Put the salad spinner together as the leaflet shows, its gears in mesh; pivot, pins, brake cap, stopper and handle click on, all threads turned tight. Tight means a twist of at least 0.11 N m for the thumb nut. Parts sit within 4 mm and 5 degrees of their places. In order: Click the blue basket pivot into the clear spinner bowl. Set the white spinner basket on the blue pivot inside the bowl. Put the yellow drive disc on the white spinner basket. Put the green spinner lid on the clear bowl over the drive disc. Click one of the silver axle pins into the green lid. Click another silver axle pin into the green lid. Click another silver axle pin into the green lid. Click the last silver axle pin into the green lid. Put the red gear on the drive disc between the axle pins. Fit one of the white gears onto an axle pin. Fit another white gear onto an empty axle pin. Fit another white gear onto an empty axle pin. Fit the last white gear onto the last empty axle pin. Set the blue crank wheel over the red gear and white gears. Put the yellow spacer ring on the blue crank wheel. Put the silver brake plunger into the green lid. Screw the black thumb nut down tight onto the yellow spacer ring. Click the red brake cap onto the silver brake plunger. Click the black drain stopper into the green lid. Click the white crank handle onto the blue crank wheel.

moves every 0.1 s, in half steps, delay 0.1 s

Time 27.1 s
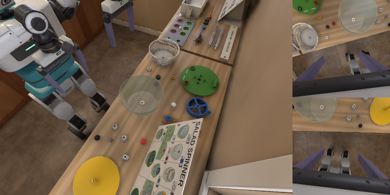C559 R421626348500600500444500417128e370572294 L472615402500600500444500417128e449557473

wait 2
L503498503
L505496509500496500500
L507494514499494497500
L509492519499494497500e490496517
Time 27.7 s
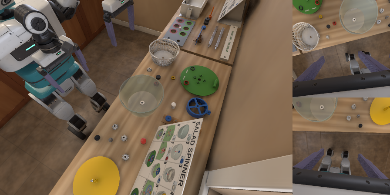C559 R421626348500600500444500417128e370572294 L473614404500600500445500416128e449557474

L509492524499492497500e486496520
L511490529497490497500e484498526
L513488534496488498500e482500529
L513486539496486498500e481500531
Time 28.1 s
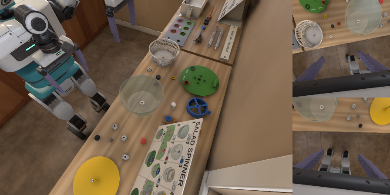C559 R421626348500600500444500417128e370572294 L475612410503600497452499412128e445557481

L513488543496484498500e480504535
L512488547496484498500e476506538
L511490549495484498500e475508539
L509492552494482499500e476514544
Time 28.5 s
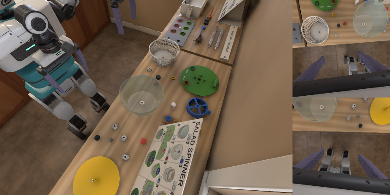C559 R421626348500600500444500417128e370572294 L478609421505600494463496407128e440558490

L506494553493482501500e476518544
L505498551492484503500e474520543
L502502549490484502500e476526544
L499504546489484504500e476532542
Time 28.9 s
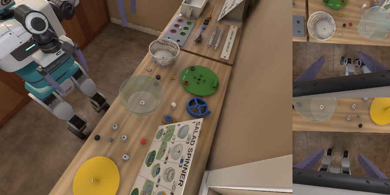C559 R421626348500600500444500417128e370572294 L479609431504599488474490404128e436562497

L496508542489484506500e480536539
L494514537489486506500e483540538
L491518529488488508500e484544535
L490522522487492509500e489548530
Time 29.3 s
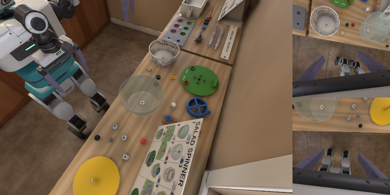C559 R421626348500600500444500417128e370572294 L478612440501597477488477403128e431573509

L489522515487494509500e493550525
L487524505487496509500e500552520
L484526497486498511500e501552516
L483524488486502511500e507550510
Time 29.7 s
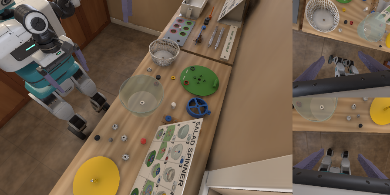C559 R421626348500600500444500417128e370572294 L475616442496594467492467406128e430582512

L482522481489506510500e517552501
L483522475491508509500e521550497
L482518468492510507500e526544490
L480514462492512507500e533538484
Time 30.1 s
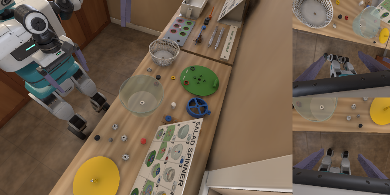C559 R421626348500600500444500417128e370572294 L472621437487591459491458410128e433593513

L480512458495514506500e534534478
L479508455496516505500e536530475
Re499498502 L477504454497518503500e535520472
L476500456500518500500e538510469
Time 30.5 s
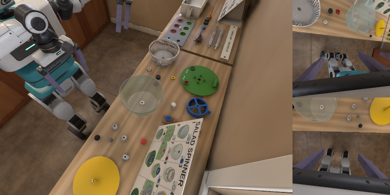C559 R421627348500600500444500417128e370571294 L466624427478588458482454413128e442602507

Re499498502 L474494455503520497500e541500464
L477494459506518496500e537494462
Re500500500 L479494464506518496500e532488464
L479494469507518494500e527480466
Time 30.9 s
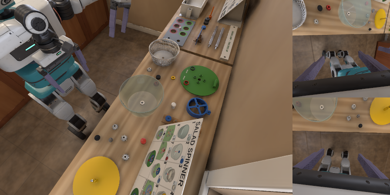C559 R421626348500600500444500417128e370571295 L462622418475590464469458415128e449602501

L482490472509516491500e527478466
L482490476510514492500e521470468
L484492482511512490500e518470471
L487490485512510488500e514468474
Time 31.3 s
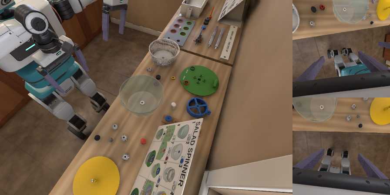C559 R421627348500600500444500417128e370571295 L457620412478595476455468416128e456595491

L488490488511510490500e511464476
L491490491511508490500e507466479
L494492495512506488500e505464480
L495492496512506488500e502464481
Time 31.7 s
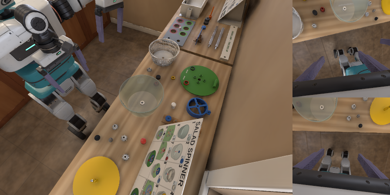C559 R421627348500600500444500417128e370571295 L455619410484598485449479417128e458589487

L496490498509504489500e499464484
L497490501509504489500e498468486
L499492502509502491500e499474488
L501494503508502493500e497478492
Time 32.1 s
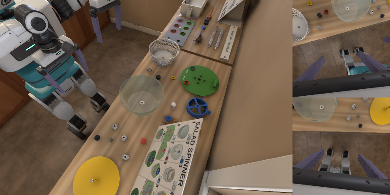C559 R421626348500600500444500417128e370571295 L454617410493600494444491417128e458581483

L501494503508502493500
L499494502505500494500e495480491
L501494503504500495500e495482498
L500496504504500495500e497488497
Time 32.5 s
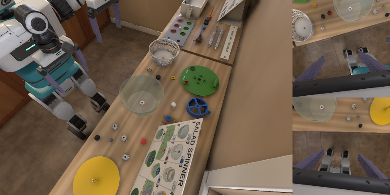C559 R421626348500600500444500417128e370571295 L455615411499600499444498417128e457575481

Le499494497
L500500500
hold
hold
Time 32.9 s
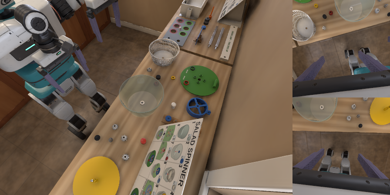C559 R421626348500600500444500417128e370571294 L455615411500600500444500417128e457575481

B501500500
B508500501
B520500503
B533500506
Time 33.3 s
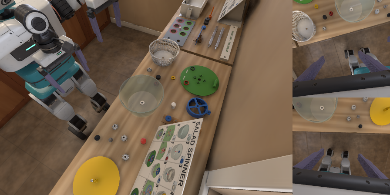C559 R423626348500600500444500417128e371571294 L456615410500600500444500417128e458575481

B545500507
B553501508
B558501509
B561500510
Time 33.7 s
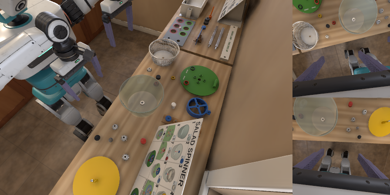C559 R442626337500600500446500416128e389571284 L474615401500600500446500416128e471575473

B560500510
B556501509
B550501508
B541500507
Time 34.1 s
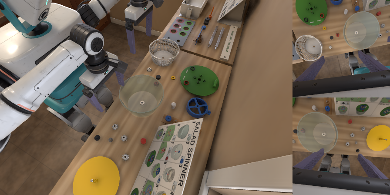C559 R468627325500600500449500414128e420571268 L498615389500600500449500414128e496575459

B529500505
B516500503
hold
hold
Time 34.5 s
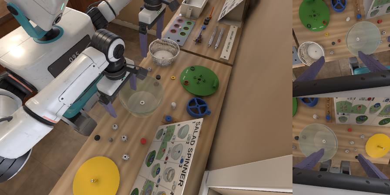C559 R476627321500600500450500414128e429571264 L505615386500600500450500414128e502575456

hold
hold
hold
hold
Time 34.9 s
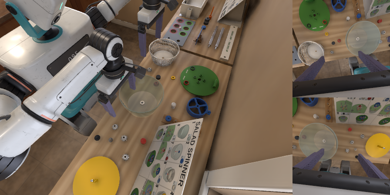C559 R476626321500600500450500414128e428571264 L505615386500600500449500414128e502575456

hold
R490504482500500500460 L505510485500502500460
R477508463500498500460 L513522466498502499460
R466512440500498500460 L520534447499504497460
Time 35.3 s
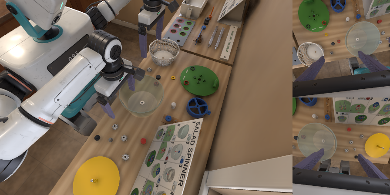C559 R473627317500600500450500413128e425572260 L506617383500600499449500414128e503575454

R457516425500498500500 L524542432499506497500
R452518417500496500460 L529548423497508497460
R449520415499494502460e421524446 L530552419496510494460
R448522417499496502460e420524455 L530552419496510494477
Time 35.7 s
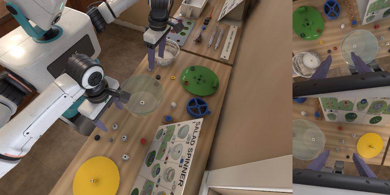C559 R463631300501600500453501412069e410578248 L512628366502600499444500417052e509575441

R452524421499496502467e423530461 L530552419496510494500
R462528434e438530472 L531554417494510493500
R471528452e452526480 L531556417494512495500
R482526472e470518489 L531558422494510495500
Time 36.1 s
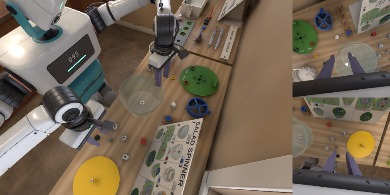C559 R455636286500600500454500411036e397583242 L518638350506600496438500422050e513577430

R491522485e485508495 L530560426494510493500
R498512495e495504498 L528566429496510494500
L526570433495510496500
R500500500 L522574442495508496500
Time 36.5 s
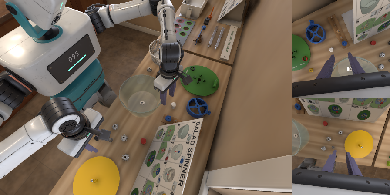C559 R453640283500600500454500411036e393586240 L525655332508599493431500427050e515585412

L518574455495506496500e502532461
L513566471e501526478
L507556484496502498500
L503542493
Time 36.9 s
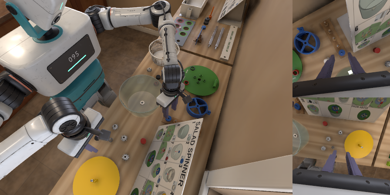C559 R453640283500600500454500411036e393586240 L527670325510599491429500430050e516592406

L501528498
L500512500
L500504500
hold
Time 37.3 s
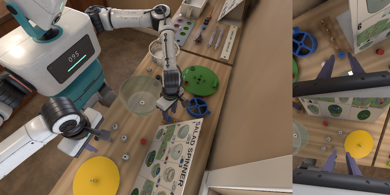C559 R453640283500600500454500411036e393586240 L527673325510599490429500430050e516594405

hold
L498504499500512500500
L498506499500524500500
L500508500500530500500
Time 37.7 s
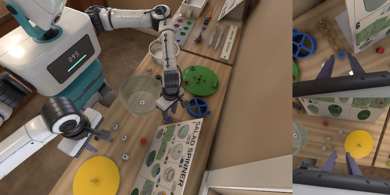C559 R453640283500600500454500411036e393586240 L527674324509599489425500434050e516594405

L501506498500534500500
L501506498500536500500
L498506499500534500500e501504503
L498506499500532500500
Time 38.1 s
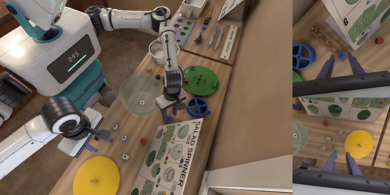C559 R453640283500600500454500411036e393586240 L527676324506599487409500459050e516597407

L501508498500530500500
L500522500500520500500
L500532500500510500500
L500532500
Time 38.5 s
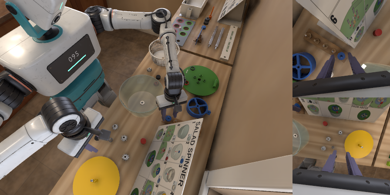C559 R453640283500600500454500411036e393586240 L527679324503599487403500474050e517598407

L500526500
L500514500
L500504500
hold
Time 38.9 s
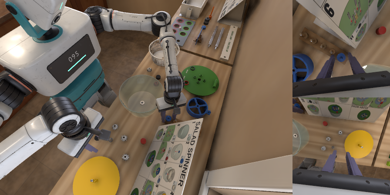C559 R453640283500600500454500411036e393586240 L527684324503599487403500475050e517601406

L500500500500500500460
L500500500500500500460
R500500500500498500500 L500500500500500500460
L500500500500500500460
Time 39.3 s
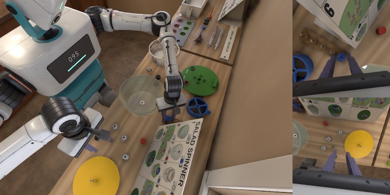C559 R453640283500600500454500411036e393586240 L527684324503599487403500475032e517601406

L500500500500500500490
L500500500500500500490
L500500500500500500490
hold
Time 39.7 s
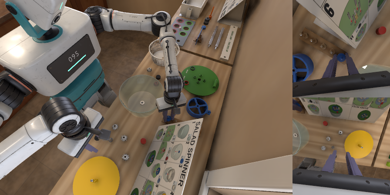C559 R453640283500600500455500411036e393586240 L527684324503599487403500475030e517601406

hold
hold
hold
hold
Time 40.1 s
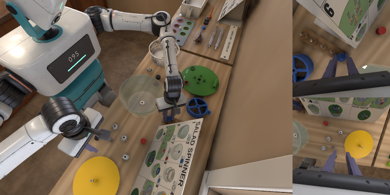C559 R453640283500600500455500411036e393586240 L527684324503599487403500475029e517601406

L500480500e499480502
L500456500e499472506
L499432502e499468506
L497414503e498460510
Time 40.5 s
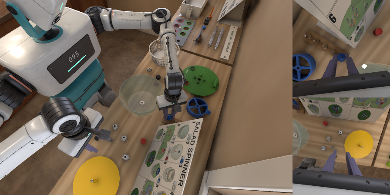C559 R453640283500600500455500411036e393586240 L527675324504599486403500475029e517596407

L491402505500496500500e496452509
L484402510500490500500e494452513
L477410516502488501500e493454516
L472422522502486501500e494460519
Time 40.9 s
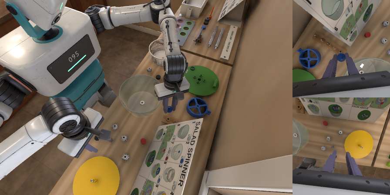C559 R453640283500600500455500411036e393586240 L525656326505599486405500470029e516588410

L463444529502486501500e495468526
L454464534500488500500e496478533
L447488540500488500500e497486536
L440508545501486503500e498492539
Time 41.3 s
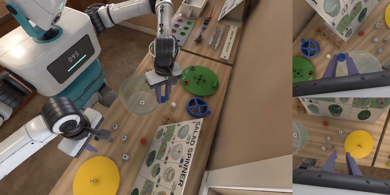C559 R453640283500600500455500411036e393586240 L516645333507599487408501460029e514581416

L433526551501482503500
L429542554501482503500
L434552549502484501500
L442558542500486500500
